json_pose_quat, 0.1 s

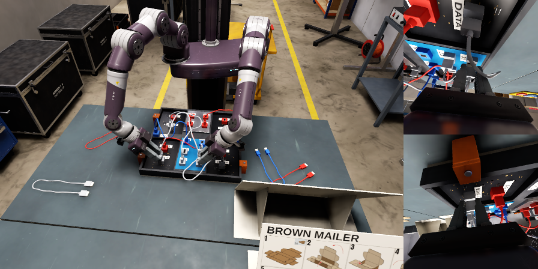R 457 -316 70, 18 62 -76, -96 27 0, 23. L 521 -142 92, -16 -55 -82, 96 -27 0, 23. Base. Camera 1162 -256 837, -71 12 -69, 17 99 0
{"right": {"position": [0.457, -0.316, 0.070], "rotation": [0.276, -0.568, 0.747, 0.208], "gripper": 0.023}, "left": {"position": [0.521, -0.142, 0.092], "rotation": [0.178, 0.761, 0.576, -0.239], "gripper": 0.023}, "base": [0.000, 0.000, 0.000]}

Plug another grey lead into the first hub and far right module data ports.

{"right": {"position": [0.458, -0.315, 0.065], "rotation": [0.273, -0.569, 0.748, 0.205], "gripper": 0.000}, "left": {"position": [0.521, -0.142, 0.091], "gripper": 0.013}, "base": [0.000, 0.000, -0.001]}
